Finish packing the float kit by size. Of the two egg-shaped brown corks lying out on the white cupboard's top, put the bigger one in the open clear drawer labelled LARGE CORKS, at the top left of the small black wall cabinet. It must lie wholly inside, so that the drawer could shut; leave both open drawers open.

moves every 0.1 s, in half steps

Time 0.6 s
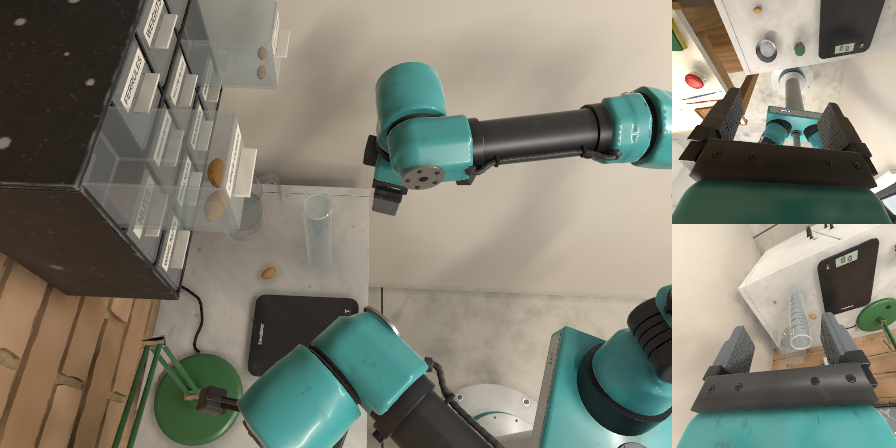C562 R520663352498600503482503402083 L490659260500600500537500593094

R429530465512436505495
R427530465514430505500
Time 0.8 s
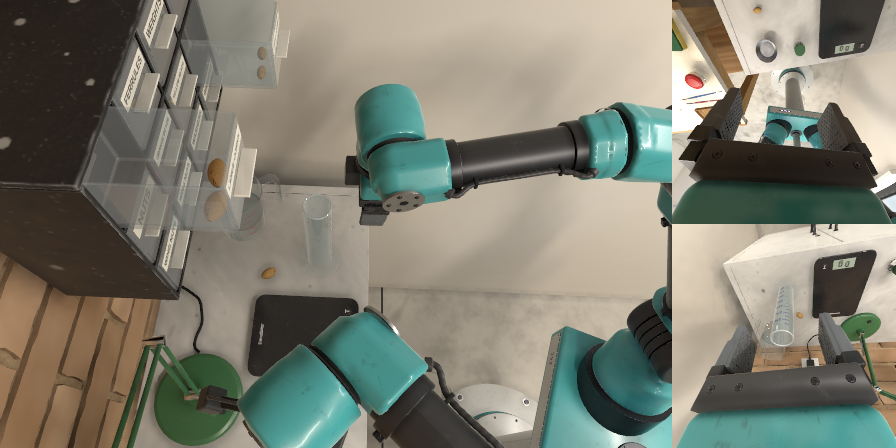C562 R513667349495600507508508401078 L490659260500600500537500593094

R425534466516426503494
R427534469518426501500
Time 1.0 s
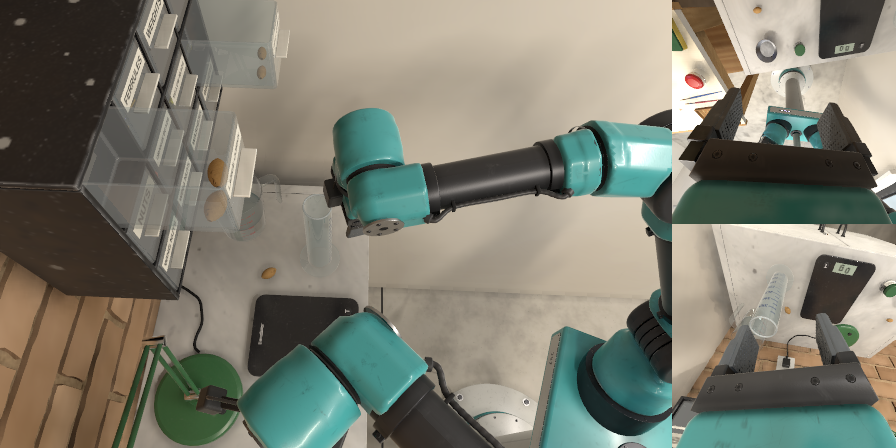C562 R504670345492599512536514408072 L490659260500600500537500593094

R426538471520428499494
R424540472520428497500
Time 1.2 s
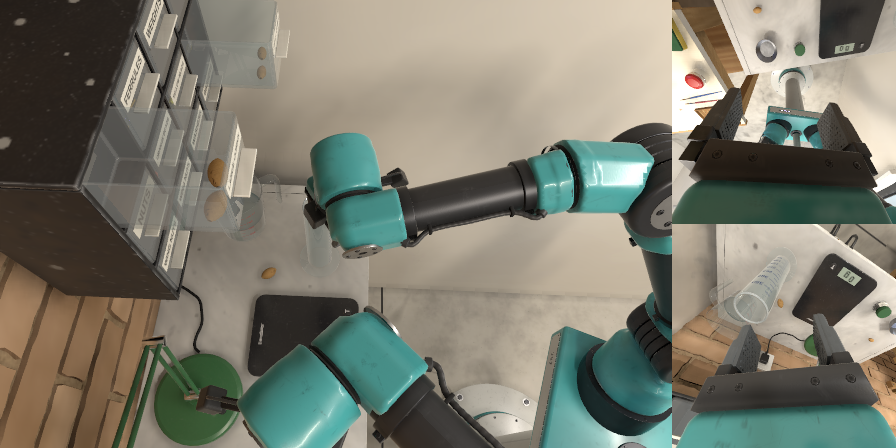C562 R496675342490598517560520422066 L490659260500600500537500593094

R424542472522428496494
R426548475524428494500
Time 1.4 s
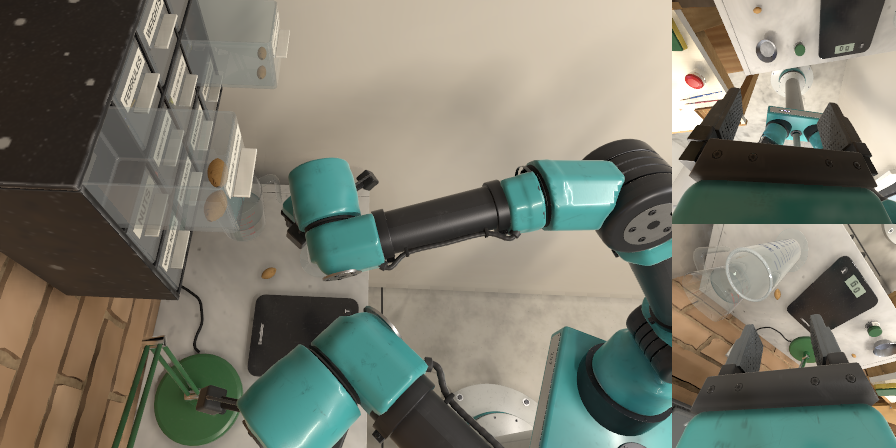C562 R487679339486597522579524444060 L490659260500600500537500593094

R428554479523428492494
R431562483525430492500
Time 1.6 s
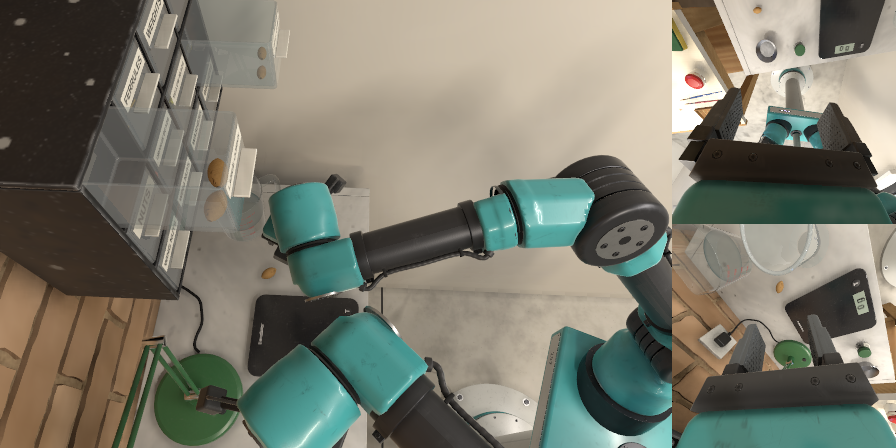C562 R480685337483595526592525469054 L490659260500600500537500593094

R437568485527432490497
R445580490529430488500
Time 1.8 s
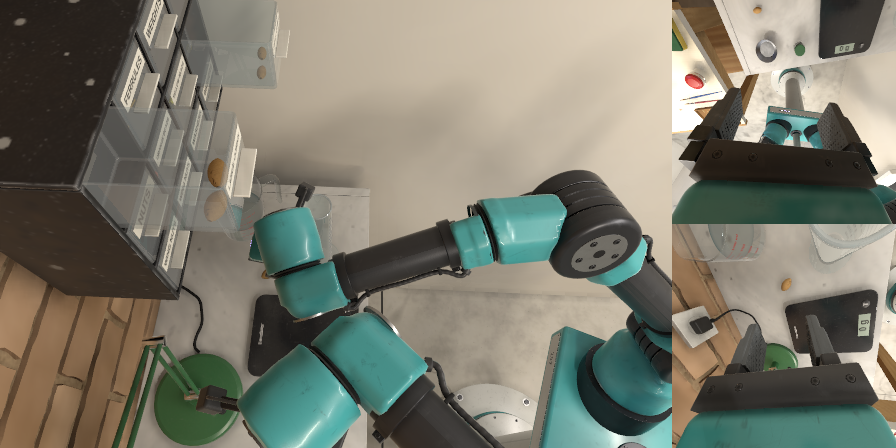C562 R472694335480593531598522498051 L490659260500600500537500593094

R460584497529432486500
R472588504529436486500
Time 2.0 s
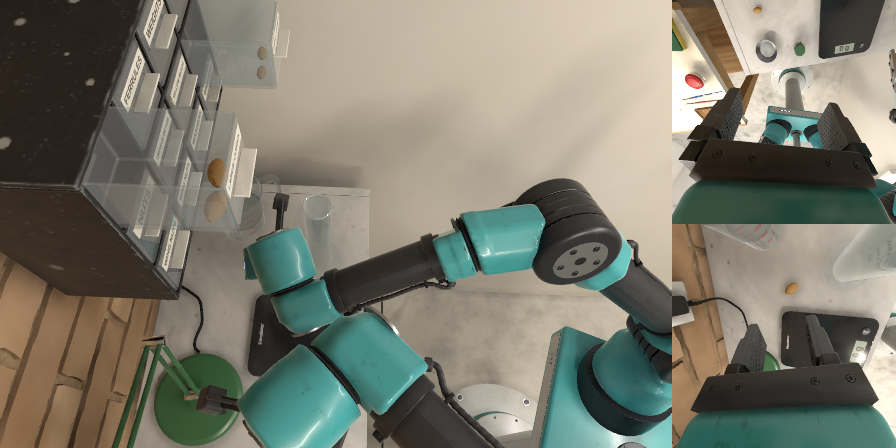C562 R468703335477590536596515525051 L490659260500600500537500593094

R485588509527442486500
R495580514521454488500
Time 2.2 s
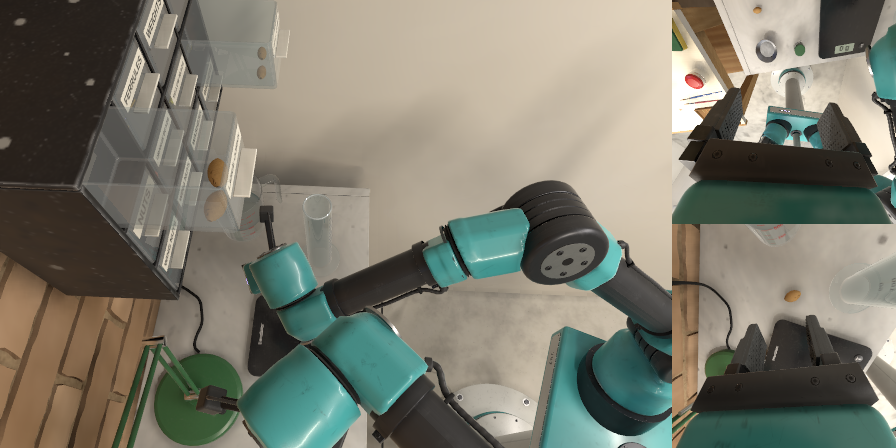C562 R467712336474588540589506545051 L490659260500600500537500593094

R501572516515468491500
R503554516510482495500
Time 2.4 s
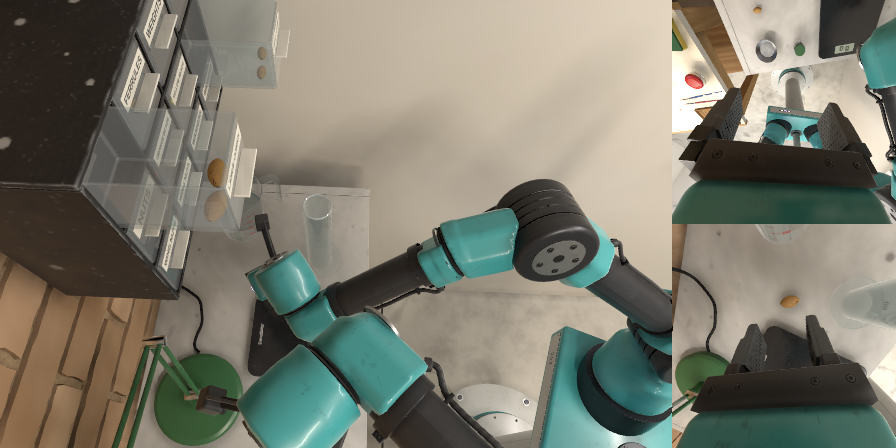C562 R467720338473587541584501554051 L490659260500600500537500593094

R501538512
R499524508502498500500
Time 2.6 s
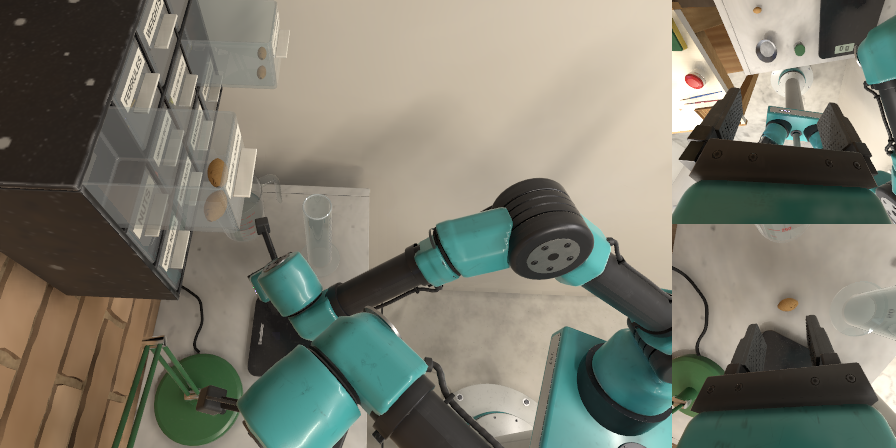C562 R467723339472586542583500556051 L490659260500600500537500593094

R498514506
hold
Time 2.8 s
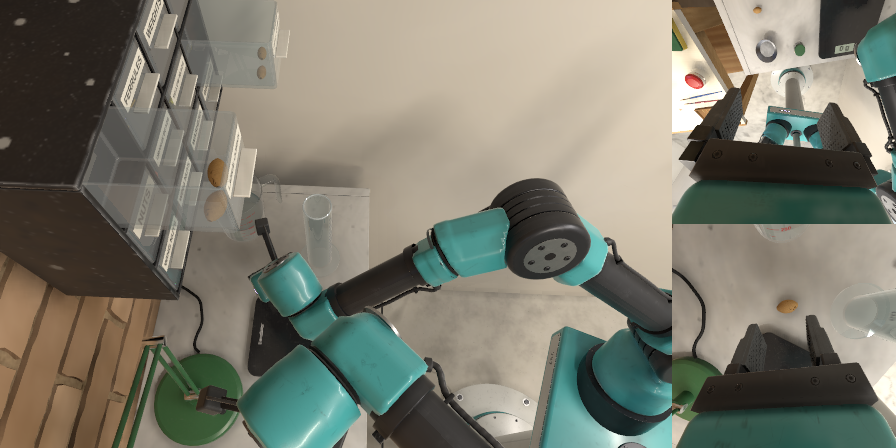C562 R467724339472586542583500556051 L490659260500600500537500593094

R500504502
hold
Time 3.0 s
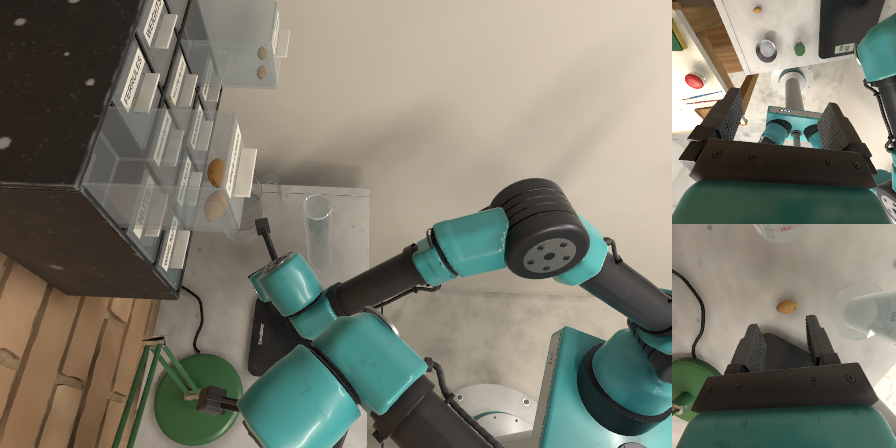C562 R467725340472586542583500556051 L490659260500600500537500593094

hold
R500500500
R495508508
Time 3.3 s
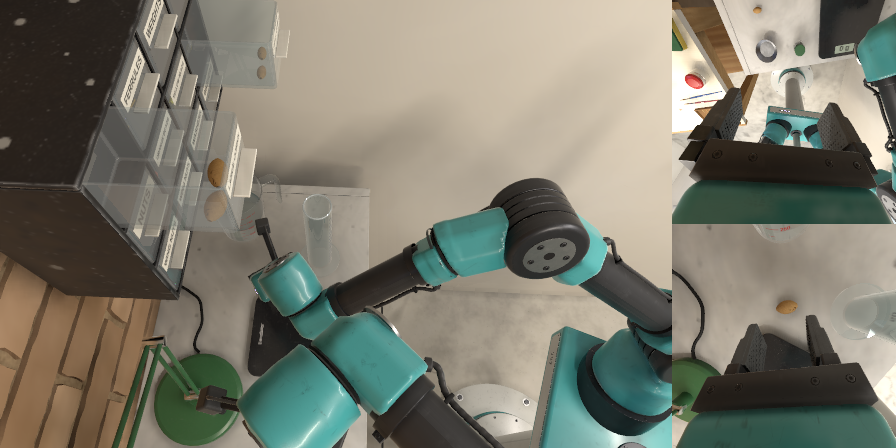C562 R467725340472586542583500556051 L490659260500600500537500593094

R491518519500498500500
R488530525
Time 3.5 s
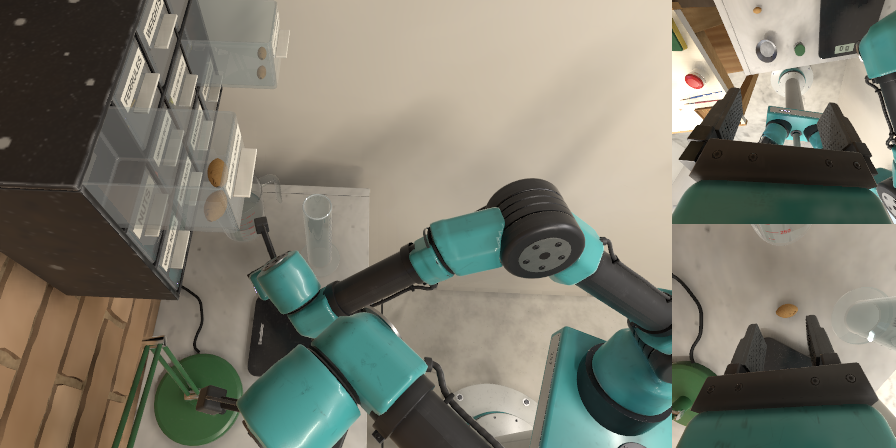C562 R466727341472586542583499556051 L490659260500600500537500593094

R488536525
R490540521
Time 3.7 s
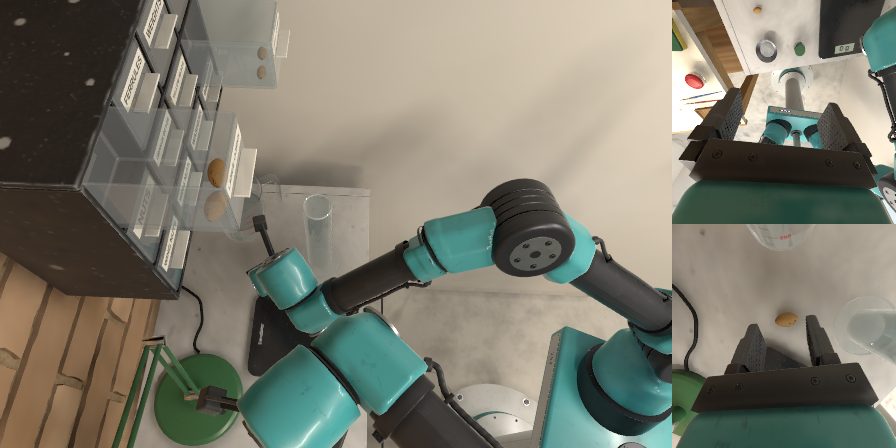C562 R465731344472586542582500557051 L490659260500600500537500593094

R489538517500498500500
R491532513
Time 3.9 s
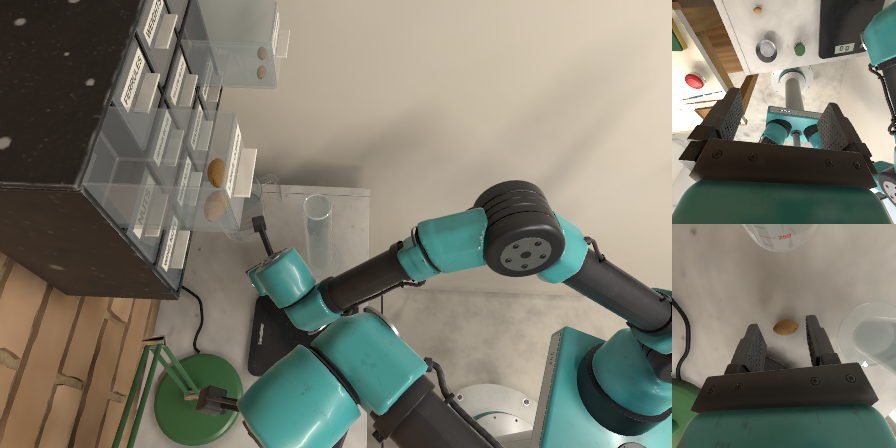C562 R463735346472586542582499557051 L490659260500600500537500593094

R495528508
R496522506
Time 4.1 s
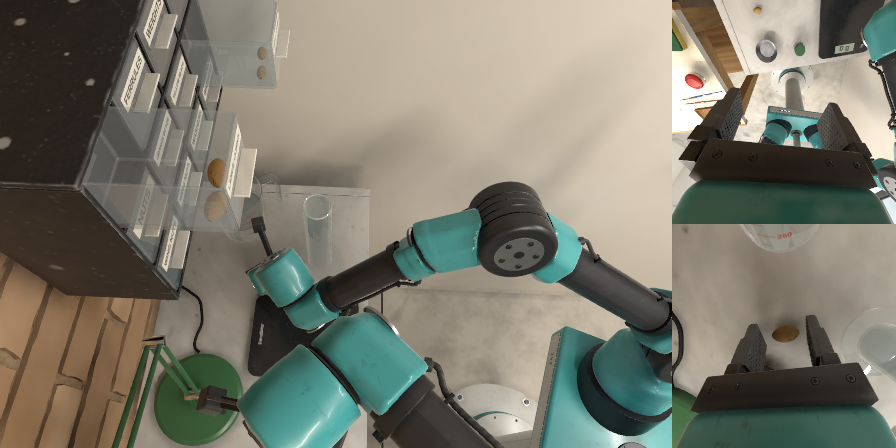C562 R463738347472586542582499557051 L490659260500600500537500593094

R496516506
hold
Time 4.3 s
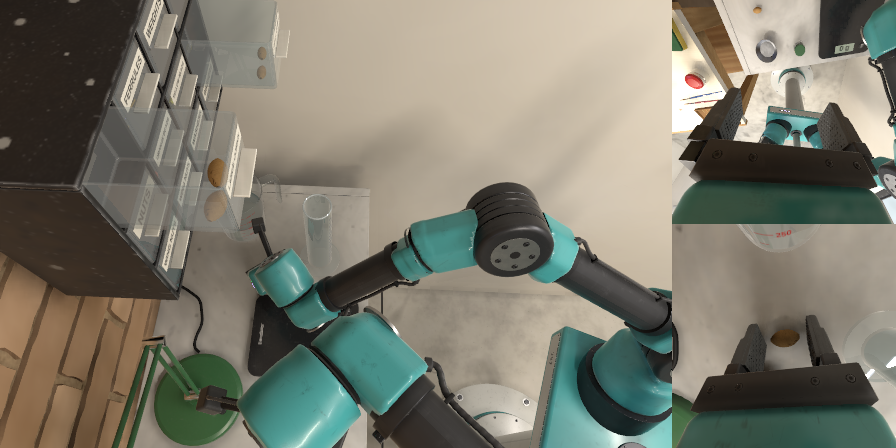C562 R462740348471586542582499557051 L490659260500600500537500593094

hold
R500500500500500500460
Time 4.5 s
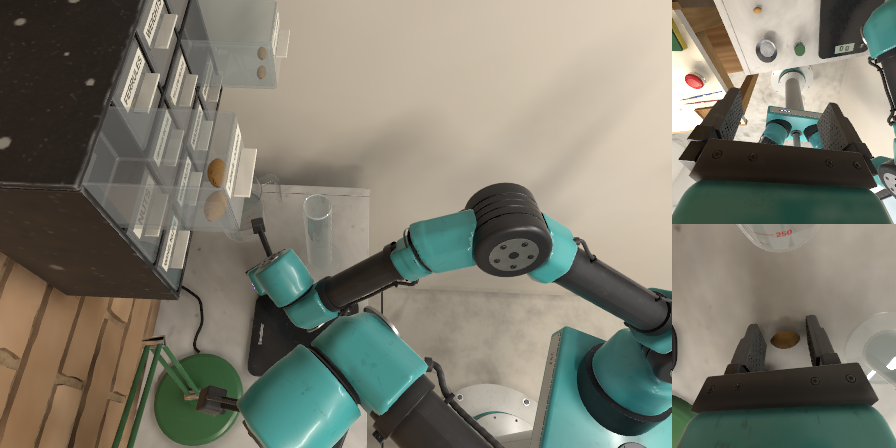C562 R462740348471586542582500557051 L490659260500600500537500593094

R500502500500500500460
R500502500500500500460
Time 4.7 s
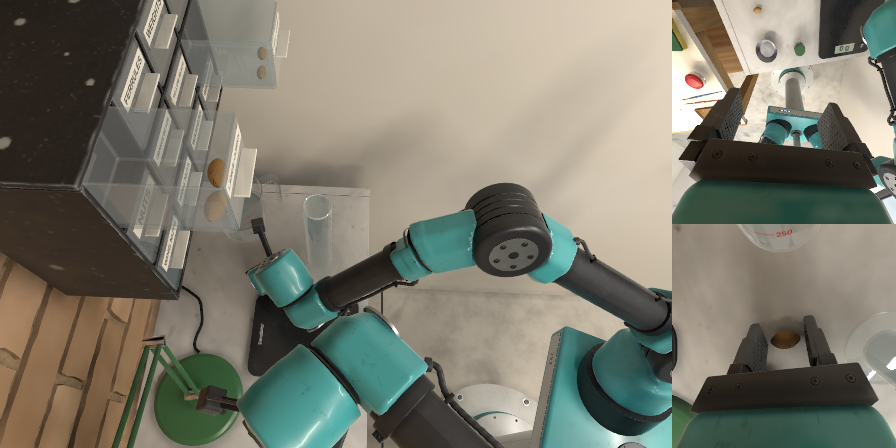C562 R462740348471586542582500557042 L490659260500600500537500593094

R500500500500500500460
R500500500500500500490
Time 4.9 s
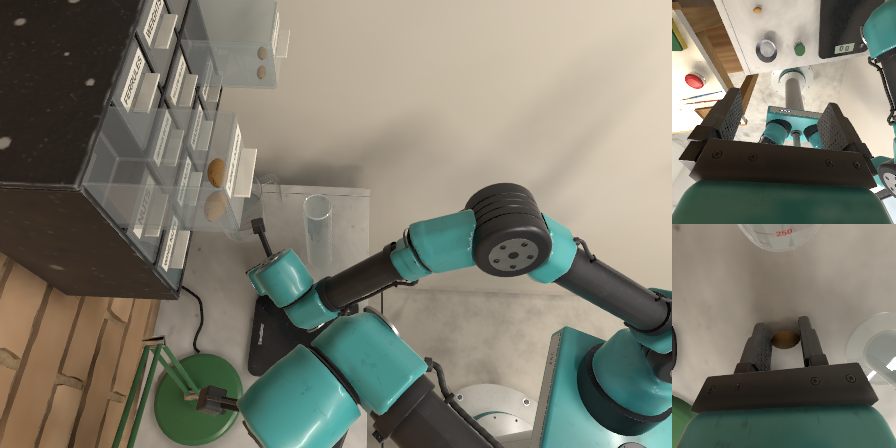C562 R462740348471586542582500557036 L490659260500600500537500593094

R500500500500500500490
R500500500500500500490
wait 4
R504480496498502500500
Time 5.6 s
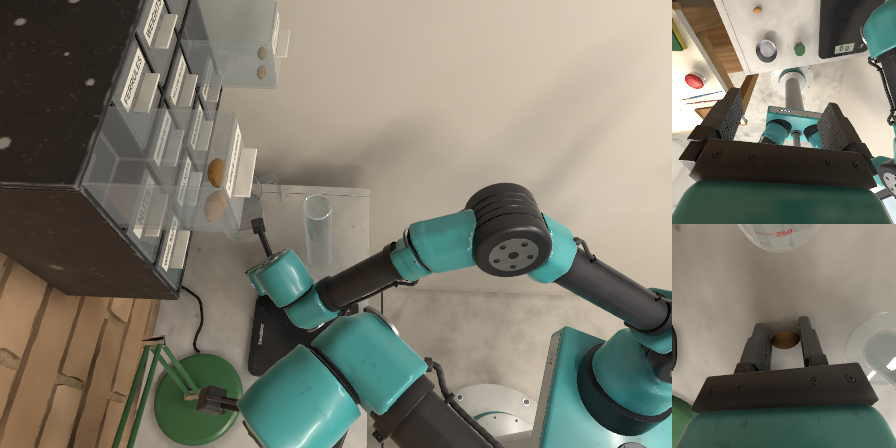C562 R462740348471586542582500557036 L490659260500600500537500593094

R505456490
R508434479
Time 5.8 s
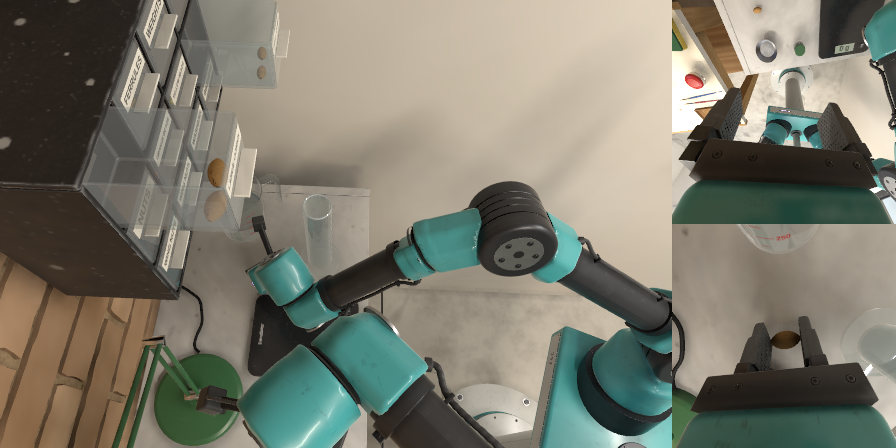C562 R463736347471587541582500557036 L490659260500600500537500593094

R512418471500498500500
R513402465500494504500
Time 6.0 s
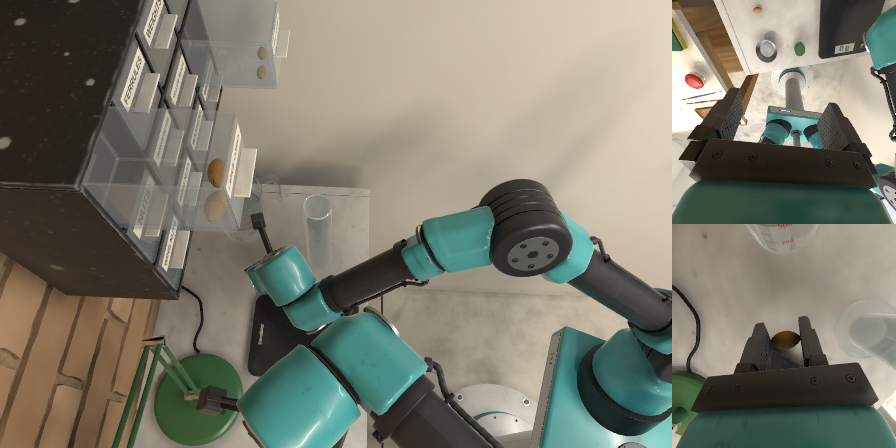C562 R464727344471586541582500557036 L490659260500600500537500593094

R515394459500490506500
R517392457499484510500
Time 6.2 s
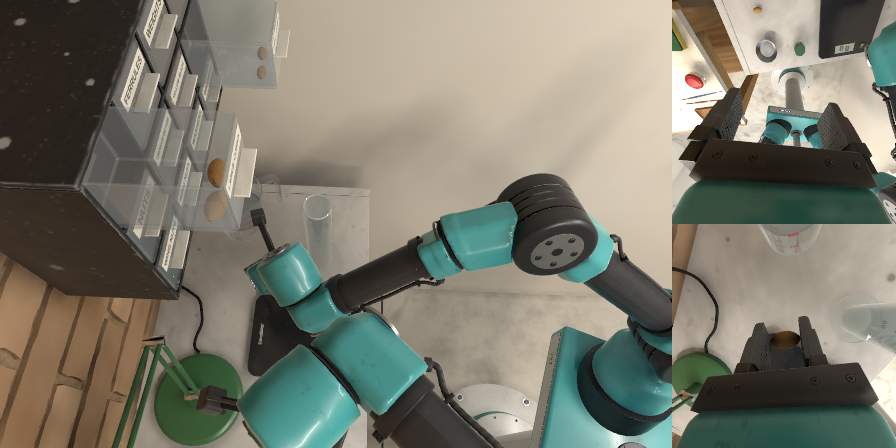C562 R466715339467586540580502560036 L490659260500600500537500593094

R519394458499480514500
R521390462501478516500
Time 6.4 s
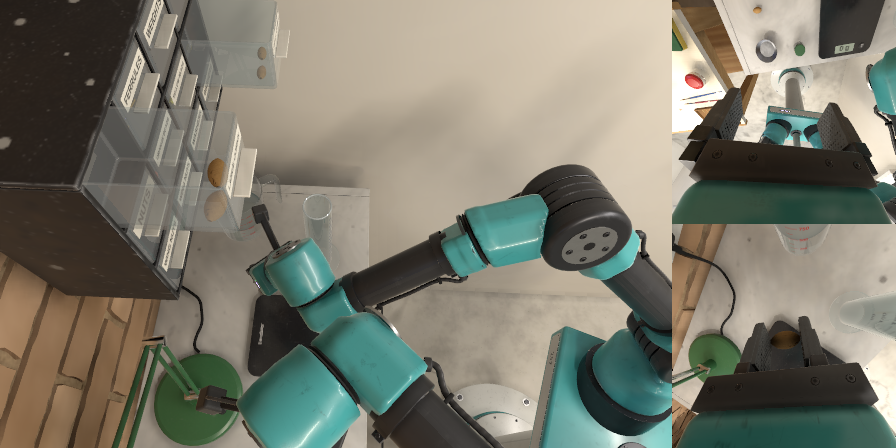C562 R468704335460584537575507566036 L490659260500600500537500593094

R523392462501476516500
R525390464501476518500
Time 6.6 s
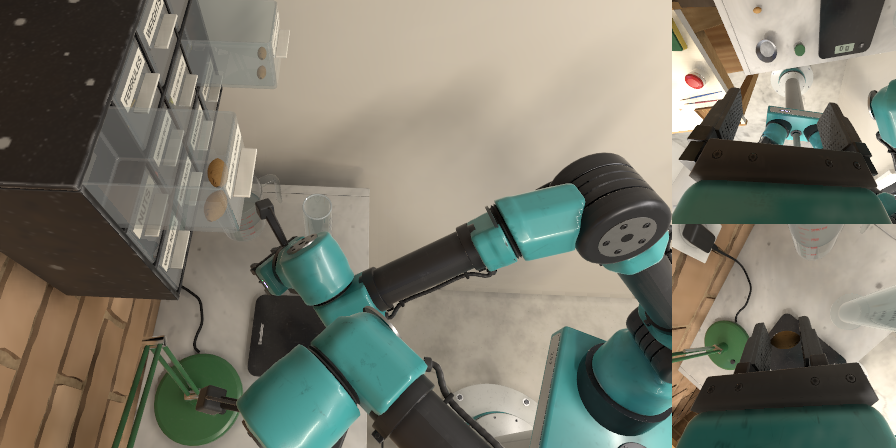C562 R471691330451581534568510573036 L490659260500600500537500593094

R528390470503478518500
R530388476505478518500
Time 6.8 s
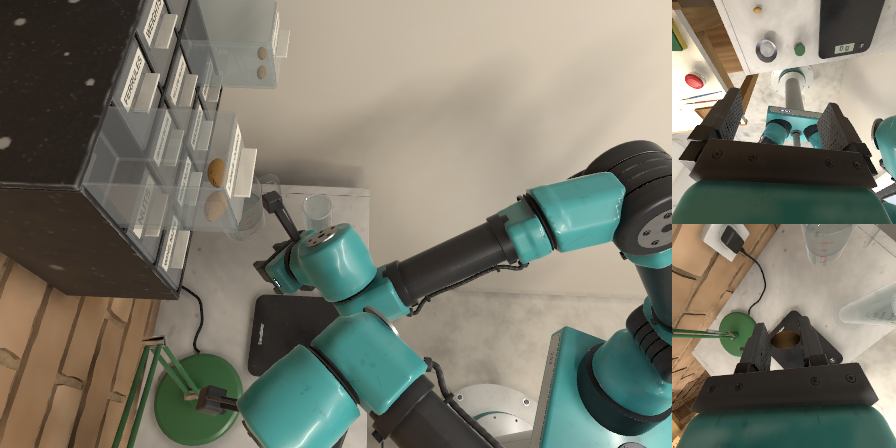C562 R474679327443577530560514578036 L490659260500600500537500593094

R533390480505478518500
R535390483505478520500
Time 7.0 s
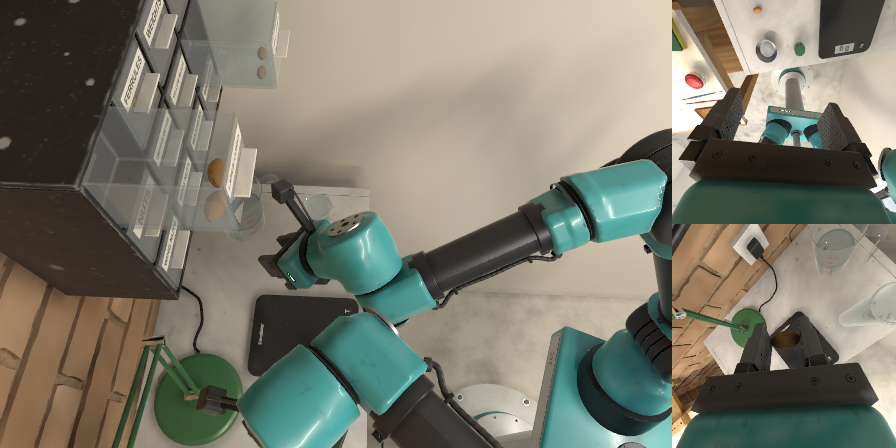C562 R477667325436572527553516584036 L490659260500600500537500593094

R535388489505478520500
R536386493507480519500
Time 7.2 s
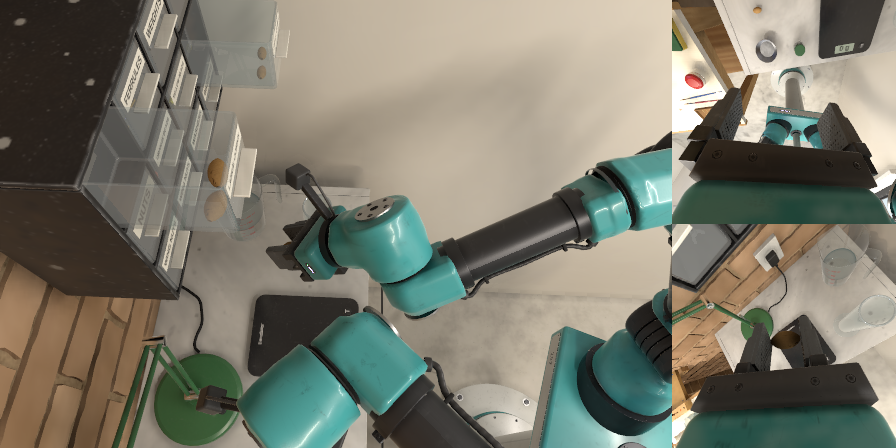C562 R481655323428566523544518588036 L490659260500600500537500593094

R534388497509480519500
R530384500510480521500
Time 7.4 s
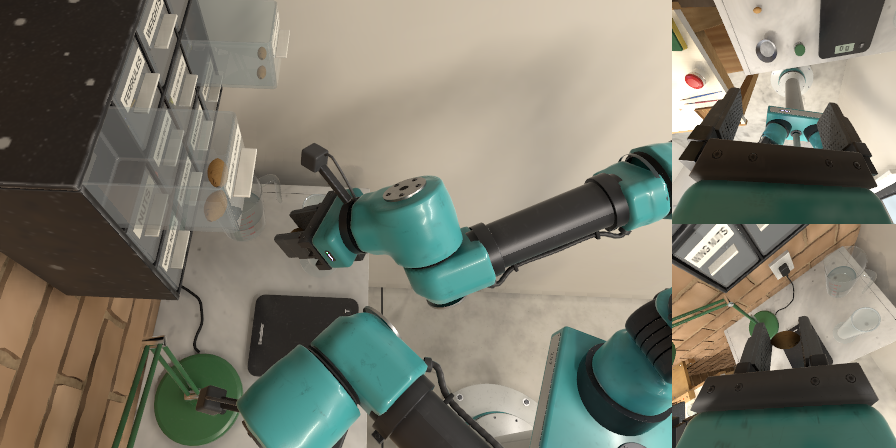C562 R485642323422560519536517592036 L490659260500600500537500593094

R526384498510482521500
R520382497512484521500
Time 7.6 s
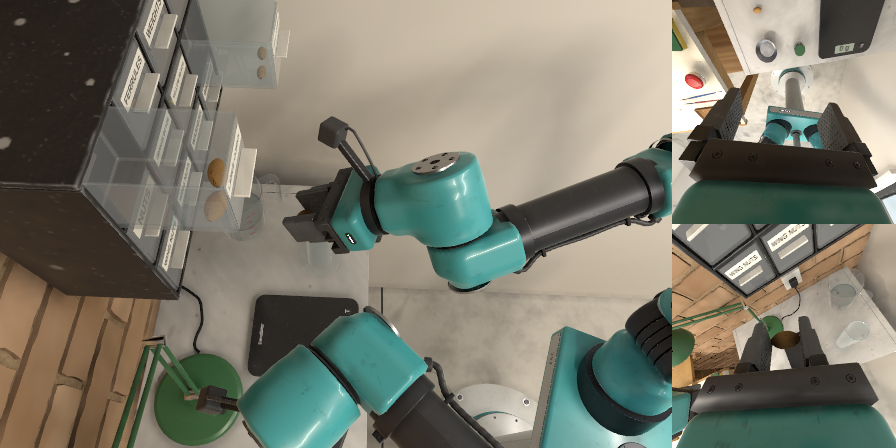C562 R488630323417553516528516595036 L490659260500600500537500593094

R516378497512484521500
R507380491512484521500
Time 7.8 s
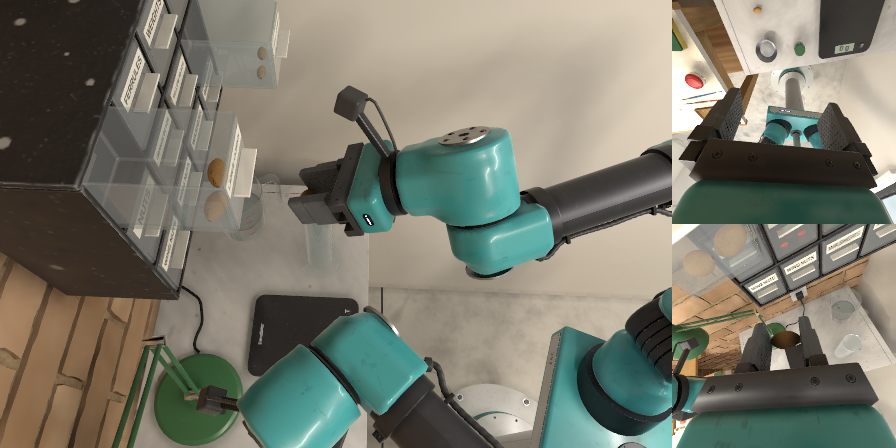C562 R490617322412545513521514597036 L490659260500600500537500593094

R503378490514486523500
R493384486514488523500
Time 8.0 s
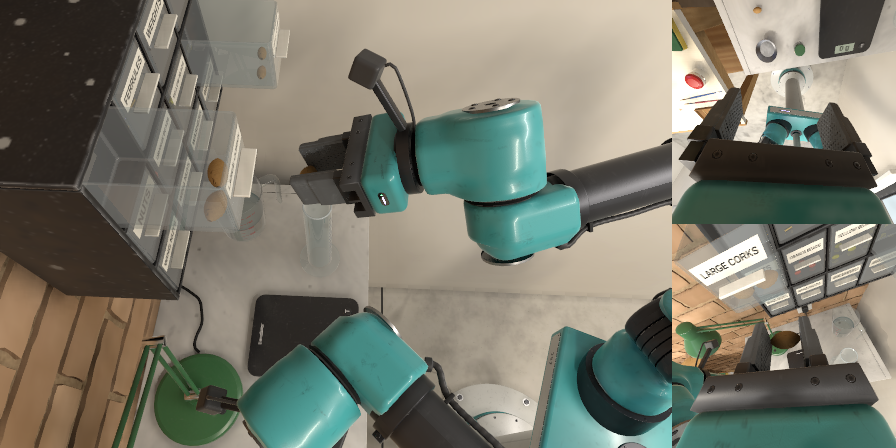C562 R491603321408537510515510598036 L490659260500600500537500593094

R487382483514488523500
R476390480511490519500
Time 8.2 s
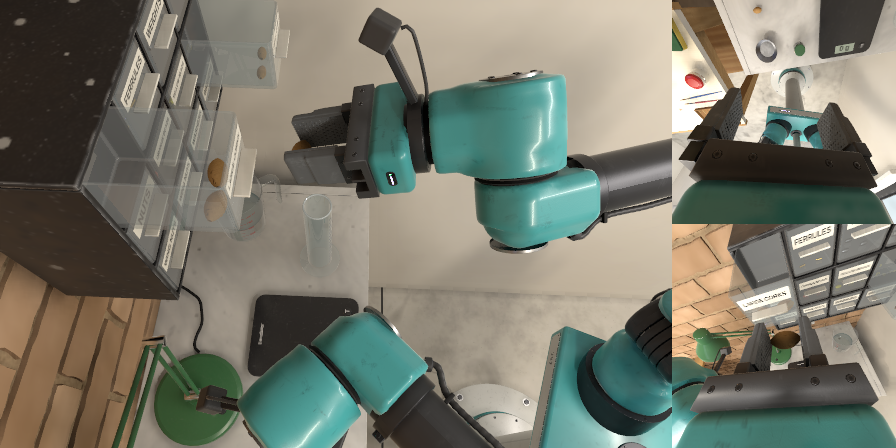C562 R489590319405529507509506599036 L490659260500600500537500593094

R470400480509492517500
R460420481507494514500
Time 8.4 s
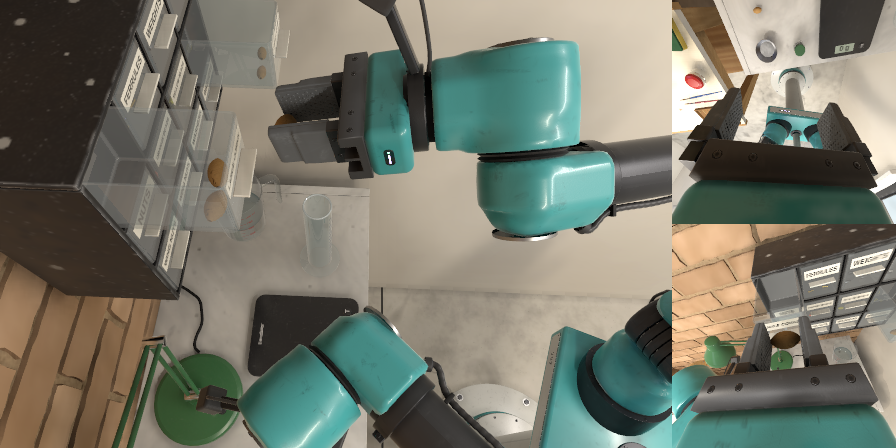C562 R486579317403523505506503600036 L490659260500600500537500593094

R457440487505498508500
R459466491502500504500
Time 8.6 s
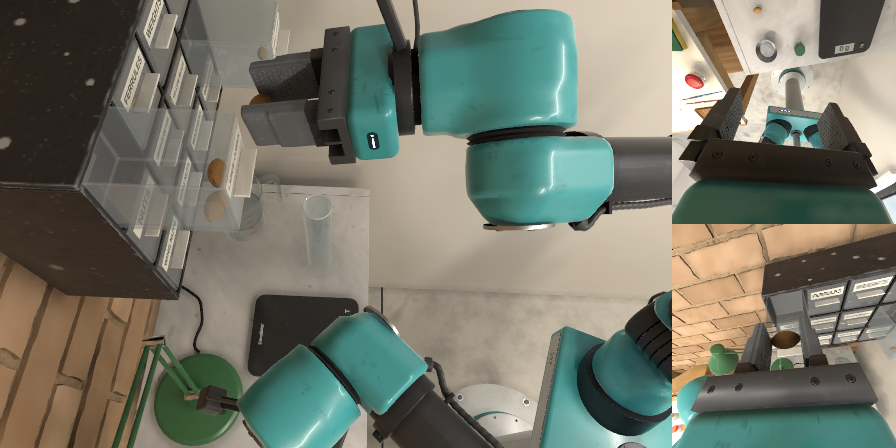C562 R482572316402520504504501600036 L490659260500600500537500593094

R467484494
R478494500
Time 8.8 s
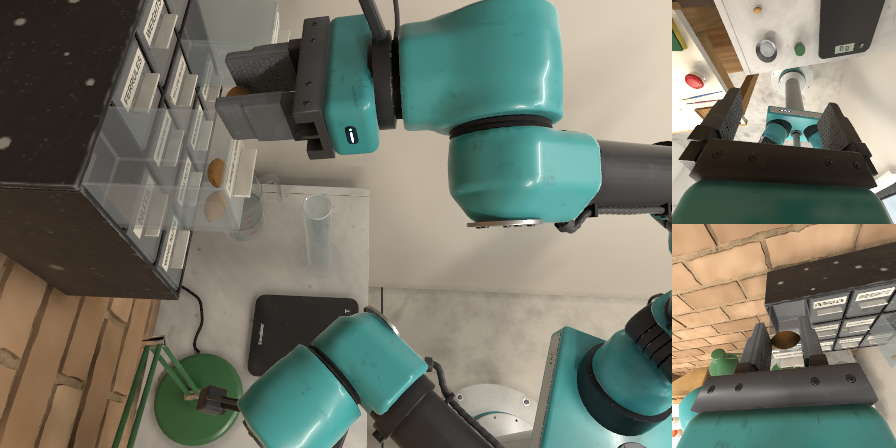C562 R478569315402519504504501600036 L490659260500600500537500593094

R488498499
R494498500
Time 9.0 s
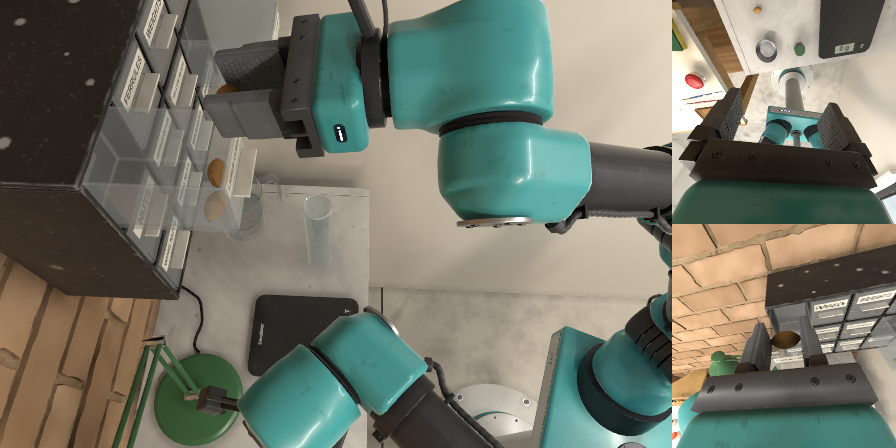C562 R477569315402519504504501600036 L490659260500600500537500593094

hold
R498500500
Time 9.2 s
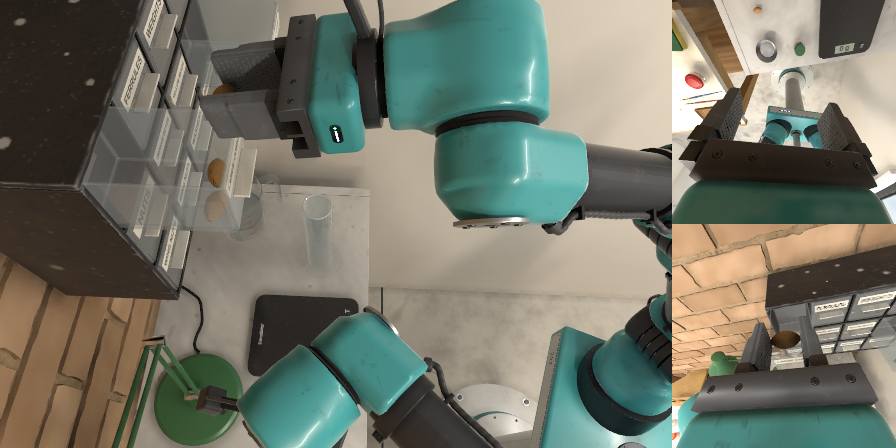C562 R476569315402519504504501600036 L490659260500600500537500593094

hold
hold
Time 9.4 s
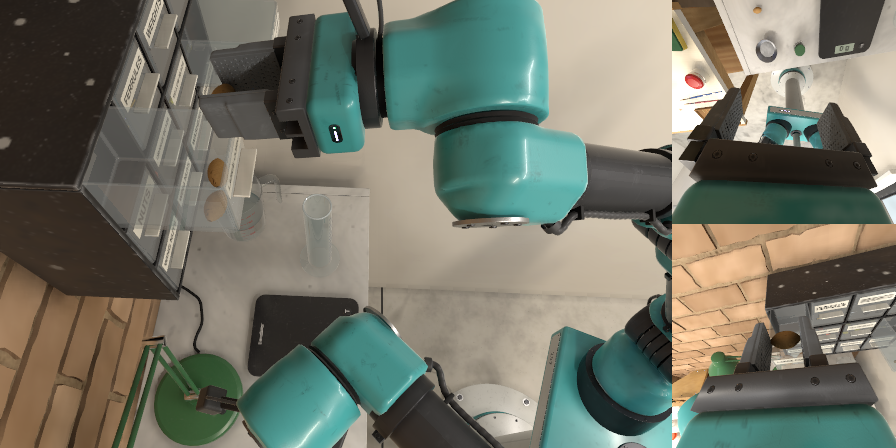C562 R476569315402519504504501600036 L490659260500600500537500593094

hold
R488510501
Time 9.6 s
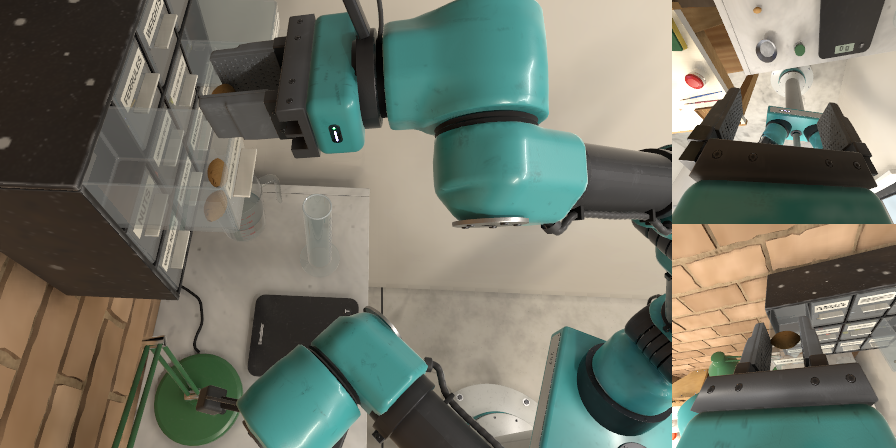C562 R476569315402519504504501600036 L490659260500600500537500593094

R476520502
R466528503502500498500
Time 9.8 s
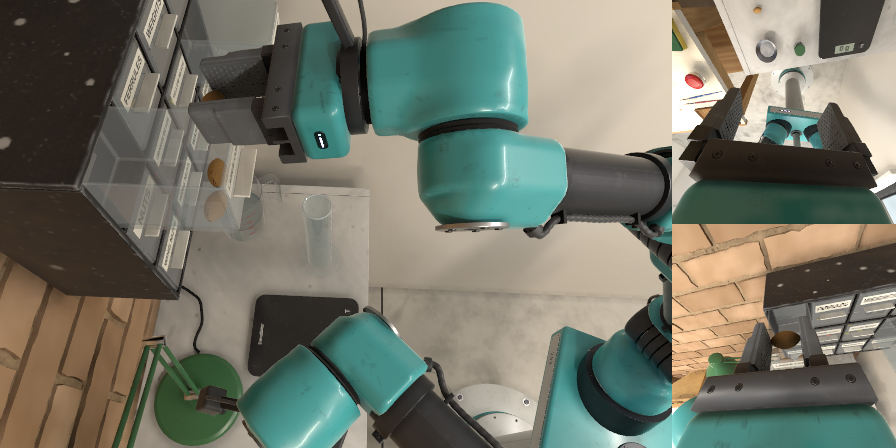C562 R473572315402519504504501600036 L490659260500600500537500593094

R460532503502498498500
R458534503
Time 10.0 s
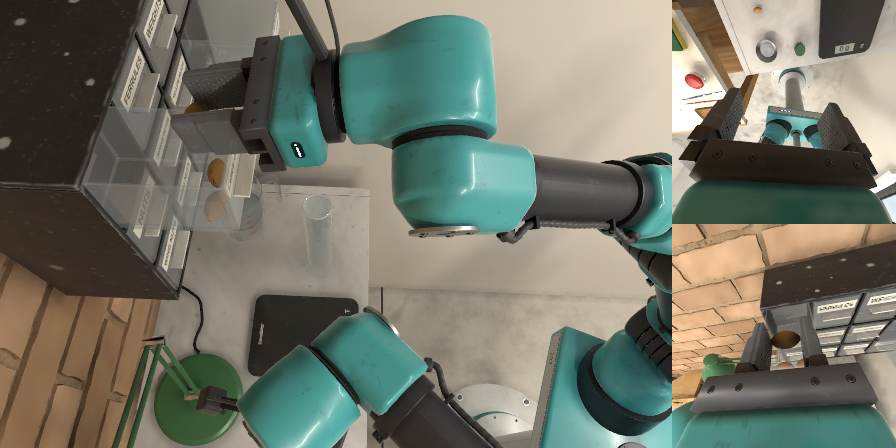C562 R468576316402520504504500600036 L490659260500600500537500593094

R464530505
R468526502500500498500
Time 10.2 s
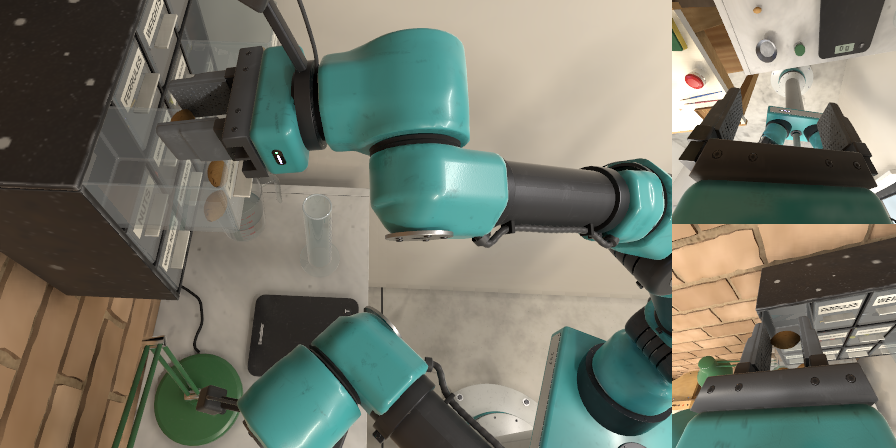C562 R464579316402520503504500600036 L490659260500600500537500593094

R472522500
R480516500
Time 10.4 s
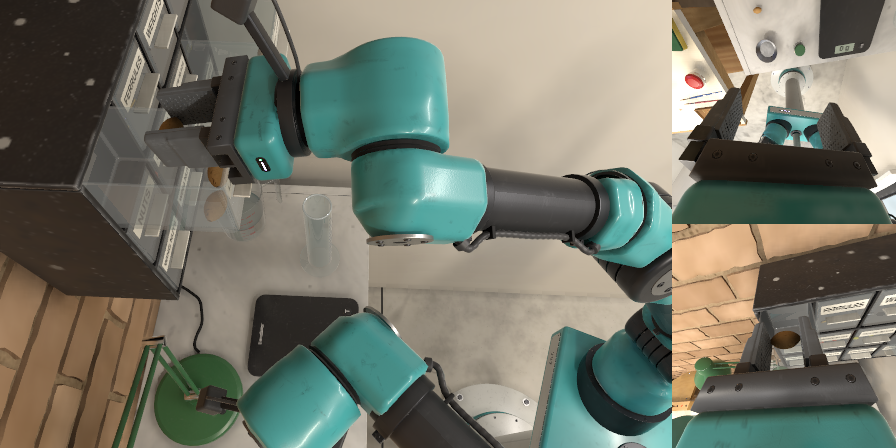C562 R461581316402521503504500600036 L490659260500600500537500593094

R486512501
R492508501
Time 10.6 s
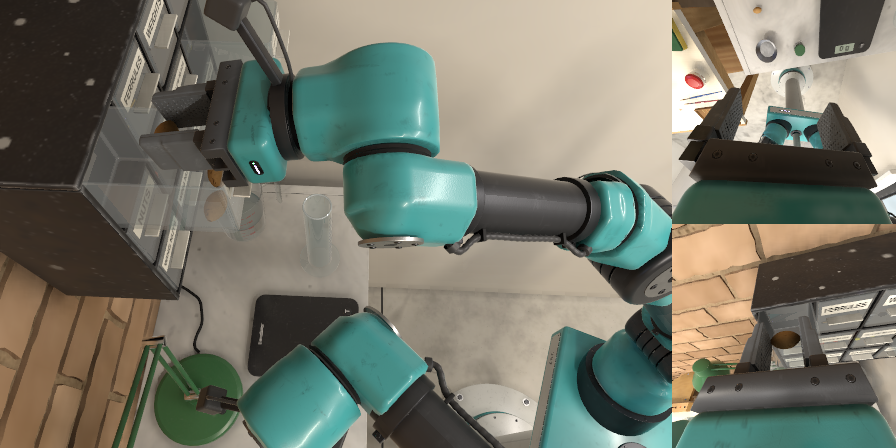C562 R460582316402521503504500600036 L490659260500600500537500593094

hold
hold
R500500500500500500510
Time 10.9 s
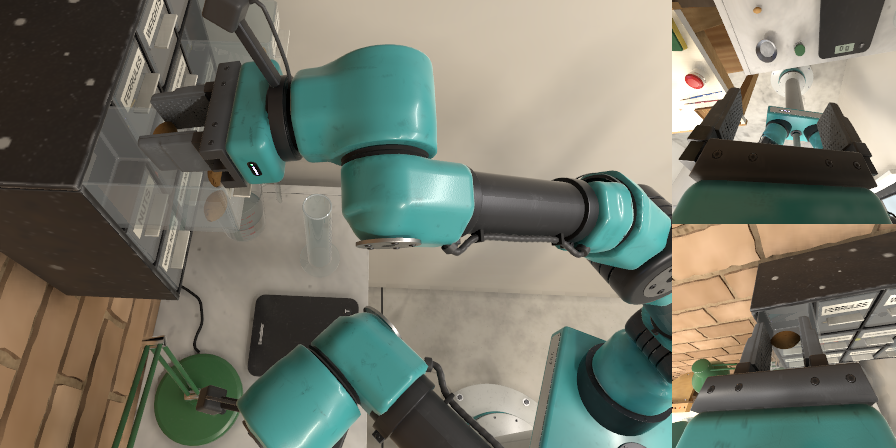C562 R460582316402521504504500600036 L490659260500600500537500593094

R500500500500500500507
hold
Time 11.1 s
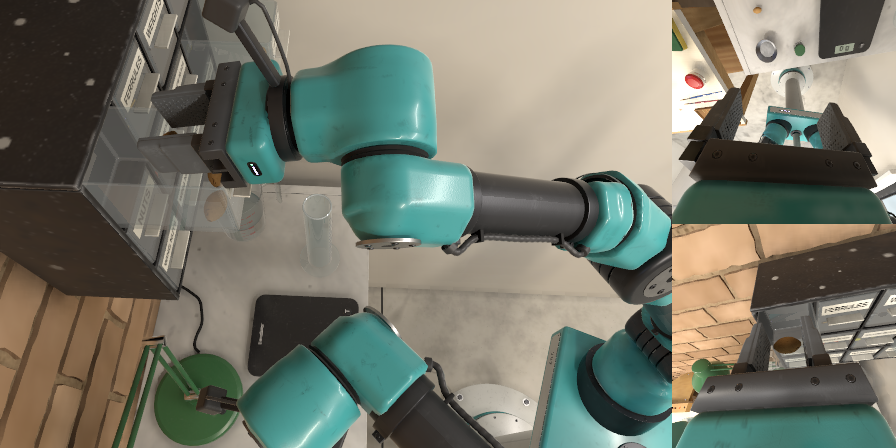C562 R460582316402521504504500600043 L490659260500600500537500593094

hold
R502498500
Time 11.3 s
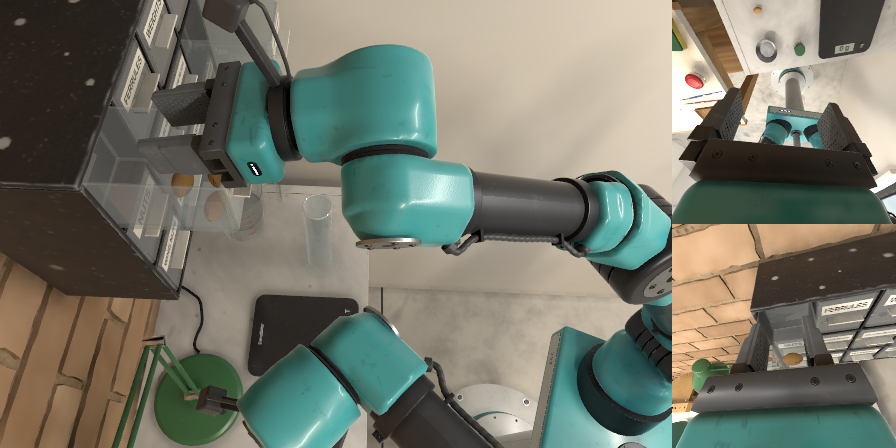C562 R460582316402521504504500600043 L490659260500600500537500593094

R518492499
R538486499
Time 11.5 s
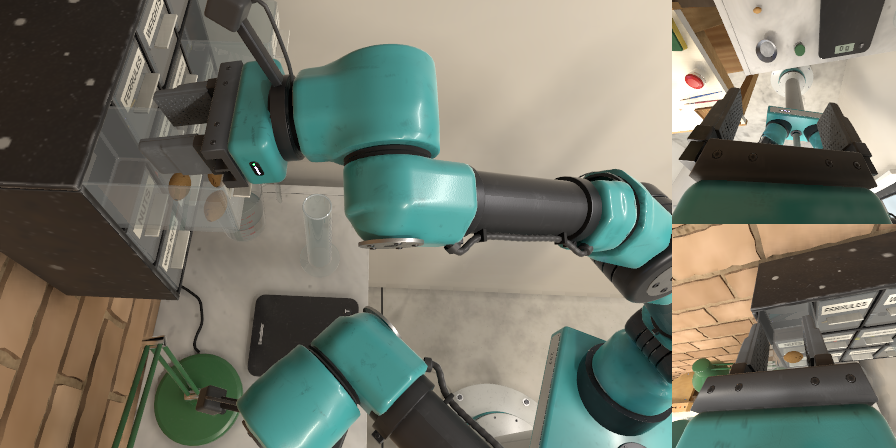C562 R461582316402521503504500600043 L490659260500600500537500593094

R560476499
R574474496500498498524
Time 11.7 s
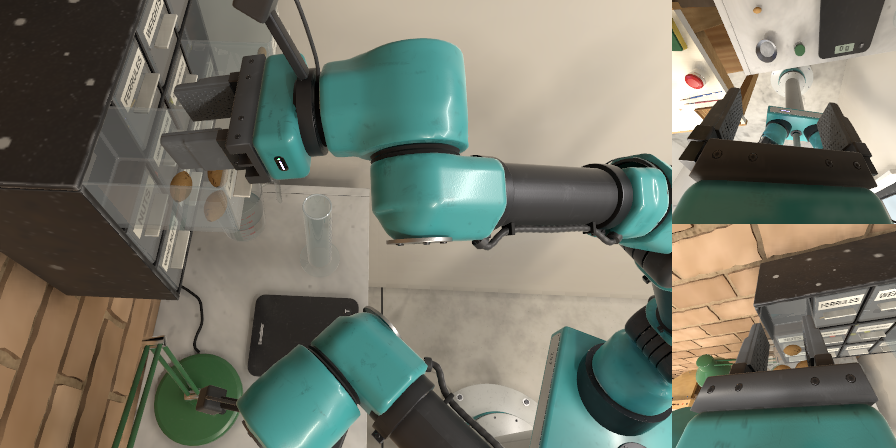C562 R467579316402521504504500600043 L490659260500600500537500593094

R584470498
R582472498500500500540
